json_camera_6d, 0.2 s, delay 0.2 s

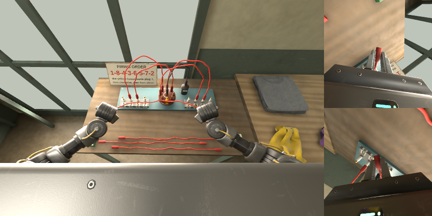R 242 30 789, 22 6 97, -67 74 11, 16. L -309 37 796, -32 9 94, -67 -72 -16, 16. Base. Head 0 60. Camera 818, 0 -50 -87
{"right": {"position": [0.242, 0.030, 0.789], "rotation": [0.709, 0.674, -0.205, -0.668, 0.736, 0.108], "gripper": 0.016}, "left": {"position": [-0.309, 0.037, 0.796], "rotation": [-0.671, 0.683, -0.287, -0.671, -0.725, -0.158], "gripper": 0.016}, "base": [0.000, 0.000, 0.000], "head": [-0.001, 1.048]}

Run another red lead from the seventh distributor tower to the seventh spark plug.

{"right": {"position": [0.220, 0.018, 0.773], "rotation": [0.554, 0.832, 0.020, -0.821, 0.543, 0.179], "gripper": 0.000}, "left": {"position": [-0.279, 0.022, 0.788], "rotation": [-0.547, 0.835, -0.059, -0.807, -0.545, -0.227], "gripper": 0.000}, "base": [0.000, 0.000, 0.000], "head": [-0.001, 1.047]}
